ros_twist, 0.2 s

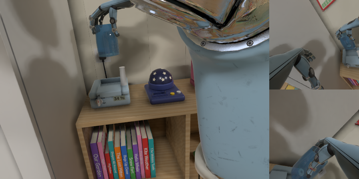R 596 -168 307, 16 6 -99, 92 34 17, 85, tips 16 38 128, 25 137 127, 6 141 127, -11 137 123, -28 135 107. L 420 106 430, 0 0 -100, -100 0 0, 108, tips 16 -23 126, 25 -155 127, 6 -155 127, -11 -156 122, -28 -156 103. Camera -1 348 343, 63 -69 -36, -76 -64 -9

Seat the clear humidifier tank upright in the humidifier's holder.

right_twist: {linear: {x: 0.101, y: -0.060, z: -0.181}, angular: {x: 0.00, y: 0.00, z: 0.00}}
right_gripper: {position: 0.070}
right_thumb: {thumb_x: 0.000, thumb_y: 0.000, thumb_z: 0.000}
right_index: {index_x: 0.000, index_y: 0.000, index_z: 0.000}
right_middle: {middle_x: 0.000, middle_y: 0.000, middle_z: 0.000}
right_ring: {ring_x: 0.000, ring_y: 0.000, ring_z: 0.000}
right_little: {little_x: 0.000, little_y: 0.000, little_z: 0.000}
left_twist: {linear: {x: 0.000, y: 0.000, z: 0.000}, angular: {x: 0.00, y: 0.00, z: 0.00}}
left_gripper: {position: 0.108}
left_thumb: {thumb_x: 0.000, thumb_y: 0.000, thumb_z: 0.000}
left_index: {index_x: 0.000, index_y: 0.000, index_z: 0.000}
left_middle: {middle_x: 0.000, middle_y: 0.000, middle_z: 0.000}
left_ring: {ring_x: 0.000, ring_y: 0.000, ring_z: 0.000}
left_little: {little_x: 0.000, little_y: 0.000, little_z: 0.000}
